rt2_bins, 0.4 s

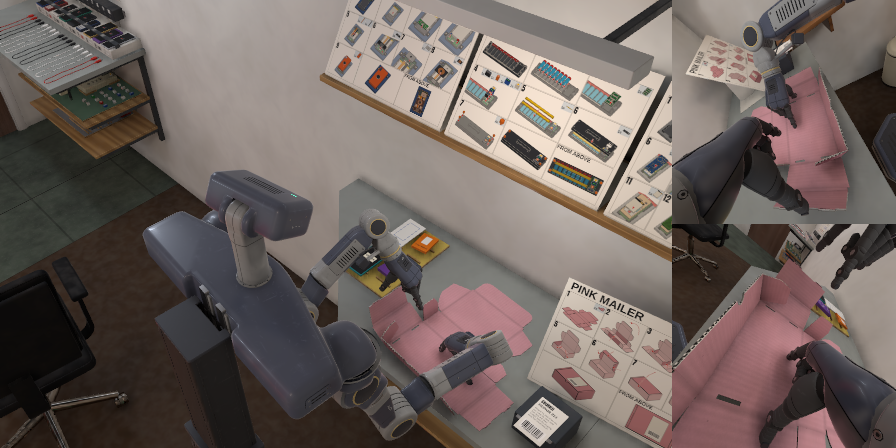R 505 -122 10, 2 3 -100, 17 99 3, 77, tips 14 -18 119, 15 105 124, 6 44 74, -10 40 67, -21 39 60. L 477 60 149, -3 9 -99, -33 94 10, 71, tips 16 12 123, 15 -106 124, 7 -44 74, -10 -40 66, -22 -39 59. Base. Camera -369 -809 1545, 44 59 -68, 78 -63 -5

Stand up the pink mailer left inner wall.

0 128 128 128 128 128 128 89 128 128 128 128 128 128 128 128 128 128 128 128 128 128 128 126 120 124 126 127 121 84 128 123 129 129 131 129 128 128 128 128 128 128 128 128 128 128 128 128
